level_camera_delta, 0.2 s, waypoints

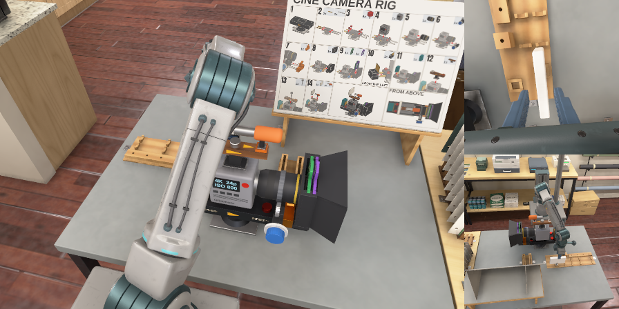R -49 653 791, 0 100 0, 24 0 97, 36. Base. Camera 795, -2 71 71, 100 2 0

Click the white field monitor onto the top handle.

R500502500500500500500 B500500500
